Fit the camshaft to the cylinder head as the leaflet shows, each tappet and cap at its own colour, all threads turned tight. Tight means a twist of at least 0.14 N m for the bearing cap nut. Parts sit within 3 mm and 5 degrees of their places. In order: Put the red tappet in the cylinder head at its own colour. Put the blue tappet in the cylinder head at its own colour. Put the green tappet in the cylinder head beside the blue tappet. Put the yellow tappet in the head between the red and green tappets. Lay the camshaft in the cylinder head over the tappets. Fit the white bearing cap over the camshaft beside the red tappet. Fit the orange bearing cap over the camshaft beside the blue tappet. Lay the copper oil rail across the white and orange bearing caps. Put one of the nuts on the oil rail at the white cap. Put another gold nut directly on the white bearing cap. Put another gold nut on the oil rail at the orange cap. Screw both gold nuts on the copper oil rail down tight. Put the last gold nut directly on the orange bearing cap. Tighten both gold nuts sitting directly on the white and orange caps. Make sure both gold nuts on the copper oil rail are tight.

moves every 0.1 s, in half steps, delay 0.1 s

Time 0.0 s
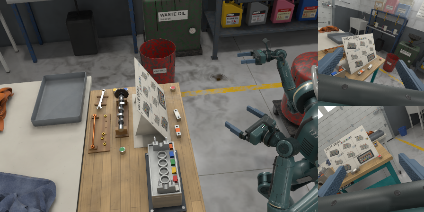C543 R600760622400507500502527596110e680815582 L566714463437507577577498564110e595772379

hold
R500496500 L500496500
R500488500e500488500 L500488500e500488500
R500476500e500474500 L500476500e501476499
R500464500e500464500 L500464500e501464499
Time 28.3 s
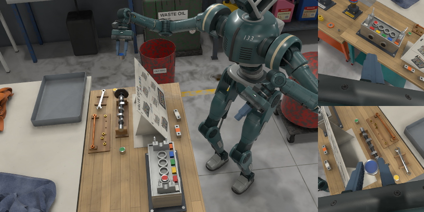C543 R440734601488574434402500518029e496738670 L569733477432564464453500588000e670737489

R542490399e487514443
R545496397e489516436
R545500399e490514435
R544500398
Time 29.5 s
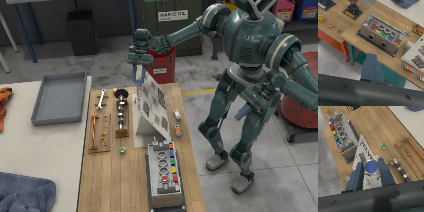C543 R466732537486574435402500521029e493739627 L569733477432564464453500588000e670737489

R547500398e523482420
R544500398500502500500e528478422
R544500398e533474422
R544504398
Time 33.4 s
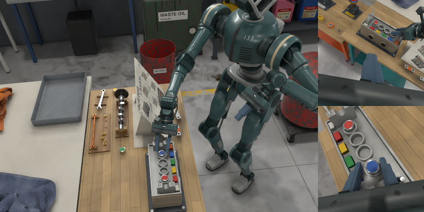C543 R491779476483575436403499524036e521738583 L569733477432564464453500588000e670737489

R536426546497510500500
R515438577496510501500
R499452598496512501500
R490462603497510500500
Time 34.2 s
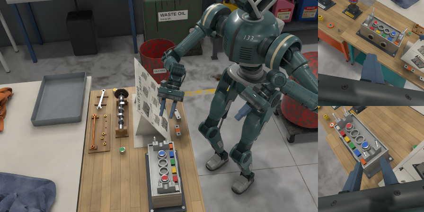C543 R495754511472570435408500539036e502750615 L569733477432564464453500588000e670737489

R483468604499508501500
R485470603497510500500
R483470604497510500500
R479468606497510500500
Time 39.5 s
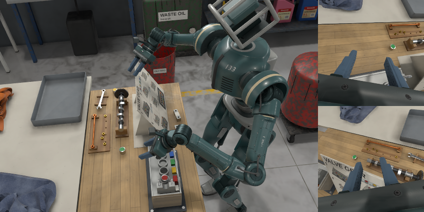C543 R456733559439564453439499579036e505740645 L470758461428566523531500595059e573755429

L426552567500528500500
L427552569501528499500
L427552569500530500500
L427554569500530500500e429500565
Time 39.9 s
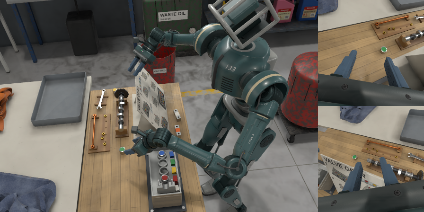C543 R457733559439564453439499579036e505740645 L455770476436567538551500586059e558756439

L432556570501530501500
L439560572503532500500
L459566567500532500500
L481574565500528500500
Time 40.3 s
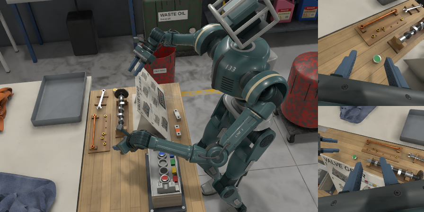C543 R456733559439564453439499579036e505740645 L441782491447567552570500571059e543753455

L506570550500522500500
L519556534500518500500
L515534516500510500500
L506512506
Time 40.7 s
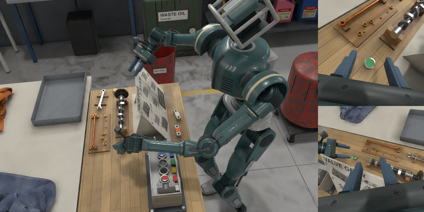C543 R457733559439564453438500579036e505740645 L442795501456567560581500559059e541755461

hold
hold
hold
L499514501500500500485
L496528504
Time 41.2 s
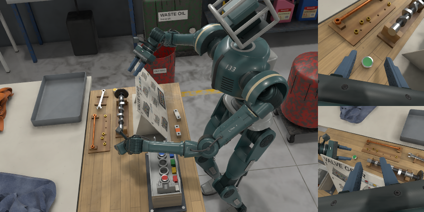C543 R456733559439564453438500579036e505740645 L442796501456567560581500559058e541755461

L494534506
L494530506
L496526504
L496526504
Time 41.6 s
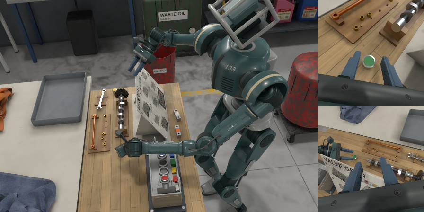C543 R456733559439564453439500579036e505740645 L441802502457567560581500558044e540755465

L496526504
L497522506
L498514504
hold
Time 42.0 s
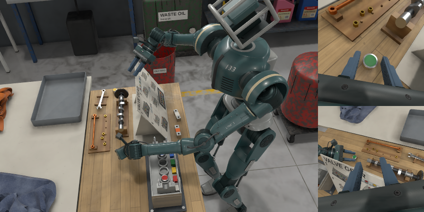C543 R456733559439564453439500579036e505740645 L441807503457567560581500558044e538754468

hold
L500500500500500500460
L500500500500500500460
L500500500500500500460
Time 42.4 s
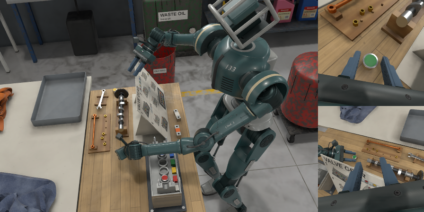C543 R456733559439564453438500579036e505740645 L441808503456567560581500558035e538754469

L500500500500500500466
hold
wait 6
L500480500
L500458494500498500500
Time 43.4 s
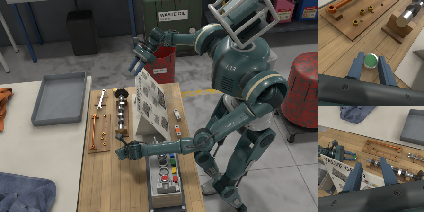C543 R456733559439564453438500579036e505740645 L441808503457567560581500558030e538754468

L499434473500490500500
L501418452500482500500
L503408439500478500500e530500441
L509410437501476499500
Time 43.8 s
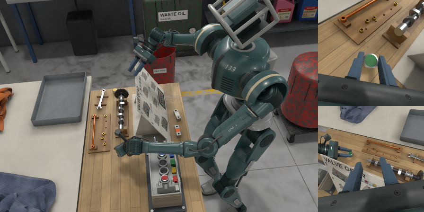C543 R456733559439564453438500579036e505740645 L441795498452567556577501564030e542755459

L522422433501476499500
L535434426500476500500
L550448422500474500500
L564462425500476500500
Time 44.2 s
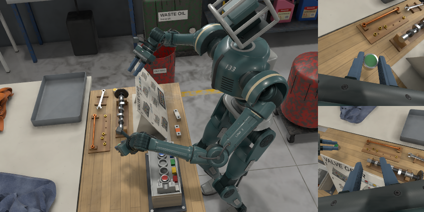C543 R456733559439564453438500579036e505740645 L446777481441567545562500579030e553755443

L578476431500476500500
L588488444500476500500e593520453
L596498462500474500500
L601506476500474500500
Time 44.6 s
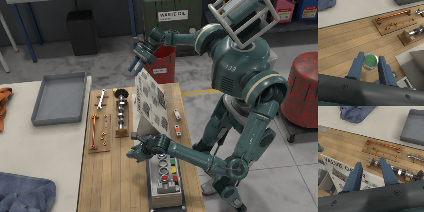C543 R456733559440564453438500579036e505740645 L464772467434567533546501589030e573758431

L602512491500476500500
L598516501501478499500
L585516505501482499500
L562514504500486500500
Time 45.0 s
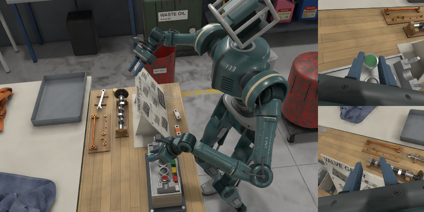C543 R456733559439564453438500579036e505740645 L483774465429567523531500595030e589760427

L534508504
hold
L500500500
hold
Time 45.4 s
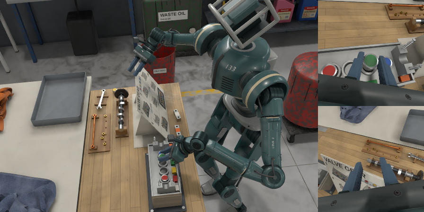C543 R457733559439564453438500579036e505740645 L492776465428567518525500597030e598760427

hold
L501514501499500499500
L503526506
L503530506
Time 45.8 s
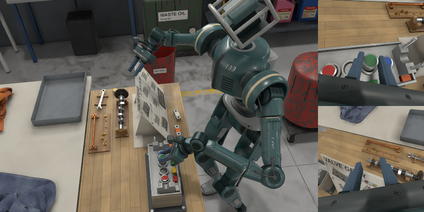C543 R456733559439564453438500579036e505740645 L492778466428567518525500597030e598761427

L501526501
L501526499
L501524499
L501516499
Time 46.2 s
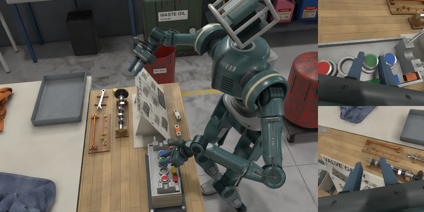C543 R456733559439564453438500579036e505740645 L492783466428567518525500597030e600762428

hold
hold
L501504499500500497510
L501504499500500497507
hold
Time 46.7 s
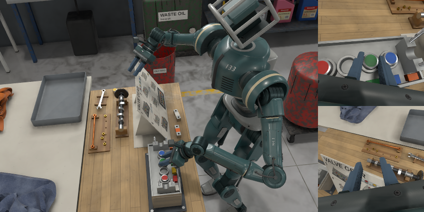C543 R457733559439564453438500579036e505740645 L492784466428567519525500597031e600763429

hold
hold
hold
R491472511500498500523 L506478500
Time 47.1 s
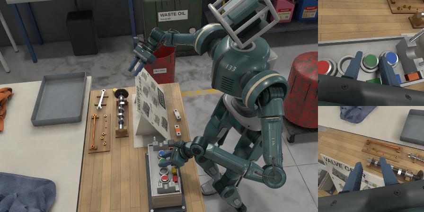C543 R457733559439564453438500579036e505740645 L492784466428567518525500597037e600763429

R481446526501496499500 L511448495500498500500
R469440546 L520430475500490500500
R457450563501496499500 L531428457500484500500
R447468575503494497500e519480526 L535426447500480503500
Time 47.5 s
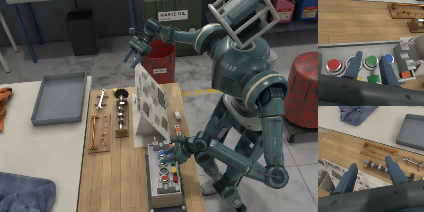C543 R450721568441565452436499577059e505733648 L497771461427567513518500598037e602757424

R443484582503494497500e522490523 L535426444500478503500
R438496586503496497500e522496520 L534424443501476501500
R438500586501496499500 L534424443501478501500
R440502585501496499500 L535426444499478501500
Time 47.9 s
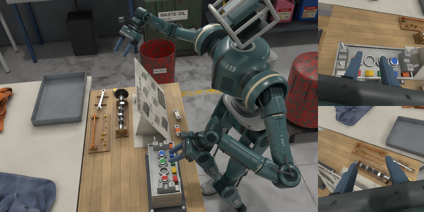C543 R439719584444567451434500575059e509732651 L503757450425566503503500600037e607750420

R440506585501496499500 L537424443499478501500
R443520582503496497500 L535424444500478503500
R447538575503496497500 L534430449500480503500
R457562560504496499500e503522494 L528444457500482500500
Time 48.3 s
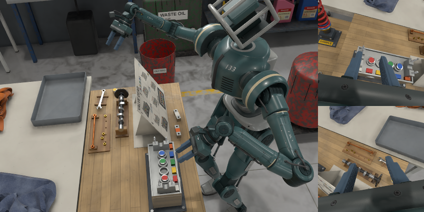C543 R427722603448569450431500572059e510731653 L511741438424565490487500599037e614738415

R469584546504494499500 L521456467500486500500
R481596529503494497500 L512476481
R488602517
R491606511501498499500
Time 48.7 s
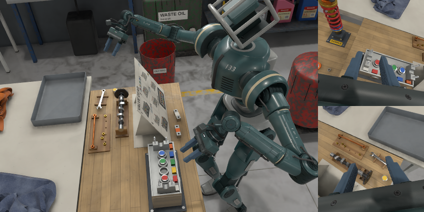C543 R421743612451571449428500569059e513739652 L515733432425565484479500598037e617731414

R493604513503496497500
R494604511503494497500e513542485
R494602511e510542482
R493604510504496499500e508536482
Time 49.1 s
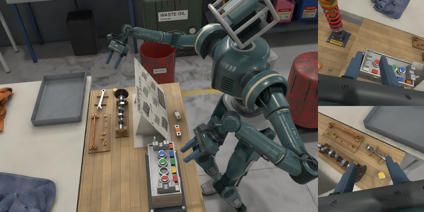C543 R419763614454572448425500567059e516746650 L515733432425565484479500598037e617731414

R493606510504496499500
R491602511501496499500
R494598511501496499500
R494580508501496499500
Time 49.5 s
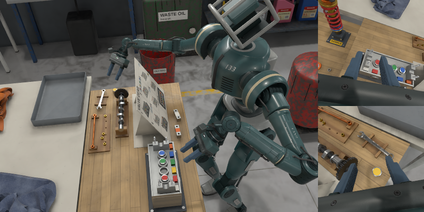C543 R418785617456573448423500564059e517753645 L515733432425565484479500598037e617731414

R497558506
R497530503501500499500
hold
hold
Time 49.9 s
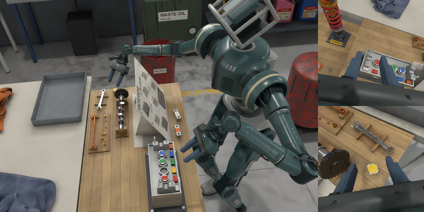C543 R417796618458574448422500563059e515756642 L515733432425565484479500598037e617731414

hold
hold
R504524499500500500484
R506544497
R503544497
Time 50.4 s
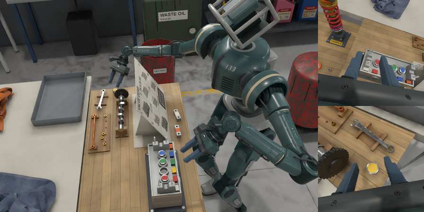C543 R418799617458574448422500563049e516757642 L515733432425565484479500598037e617731414

R499530496
R497524494
R496522496
R499514499
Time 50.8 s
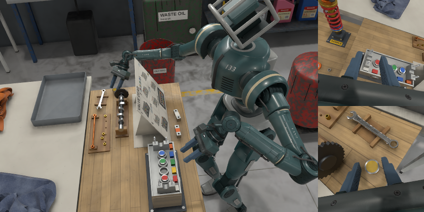C543 R417806617458574448422500563043e515759638 L515733432425565484479500598037e617731414

R500506500
hold
hold
R500500500500500500460
R500500500500500500460
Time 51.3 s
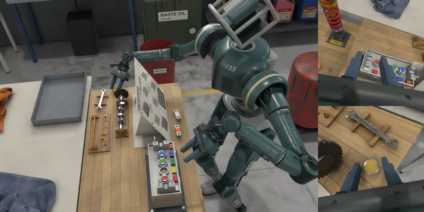C543 R417807617458574448423500563043e515760638 L515733432425565484479500598037e617731414

R500500500500500500460
hold
hold
hold
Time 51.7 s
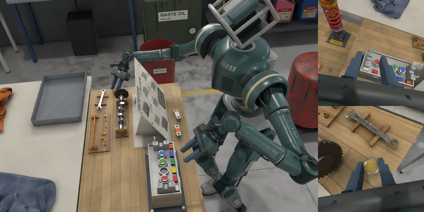C543 R417807617458574448423500563029e515760638 L515733432425565484479500598037e617731414

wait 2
R500480500e503500503
R501456499e504494510
R503426494500496500500e502482520
R505404490500494500500
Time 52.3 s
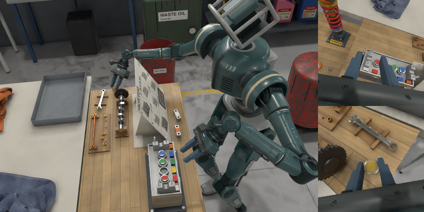C543 R417799616458574448422500562029e515758640 L515733432425565484479500598037e617732414

R506390489500492500500
R507388487500492500500
R506388486500492500500
R506390486500492500500e483464511
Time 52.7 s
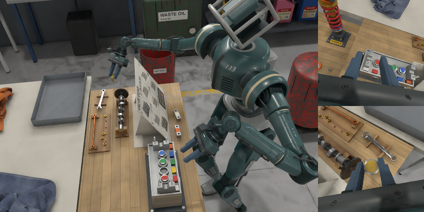C543 R419777614461575446419500559029e514752645 L515733432425565484479500598037e617732414

R506390486499492501500e479464507
R506390486499492501500e476462504
R507392485500492500500
R512394478500492500500
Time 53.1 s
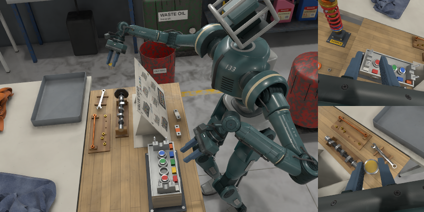C543 R420751610464574444415500553029e508741647 L515733432425565484479500598037e617732414

R519402459500492500500
R530418439500490500500
R537448420500490500500
R544472406499492499500e486512480
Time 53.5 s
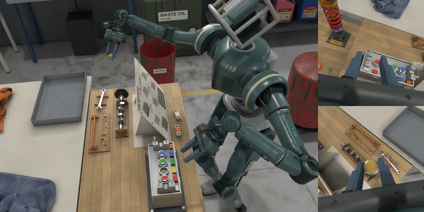C543 R425734600467575442413499549029e504735646 L515733432425565484479500598037e617732414

R548488399497492500500e486520477
R549496398499492501500e488522476
R549500398500492500500
R548498399500492500500
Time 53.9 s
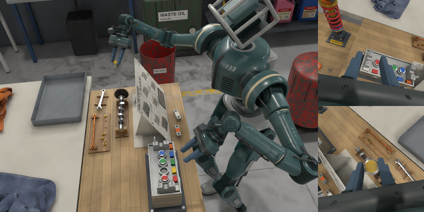C543 R436732576471575440410499543029e500739640 L515733432425565484479500598037e617731414

R548500399500492500500
R548500399499492499500
R548498399499492499500e470518445
R548498399499492501500e469516438
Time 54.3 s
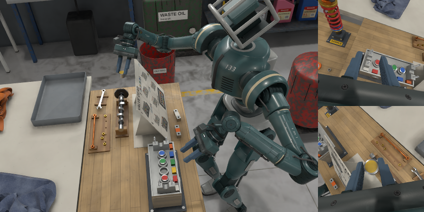C543 R445732556474575439408500538029e496741634 L515733432425565484479500598037e617731414

R549498398499492501500e471512434
R549498398500492500500
R549500401500492500500
R551500399500492500500
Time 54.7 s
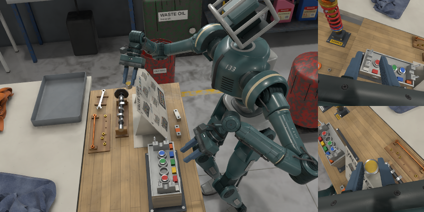C543 R457732531478575437405500532029e488744616 L515733432425565484479500598037e617731414

R549500401500494500500
R549498401500494500500
R548498399499492499500e488502412
R548500399497492500500e495500411
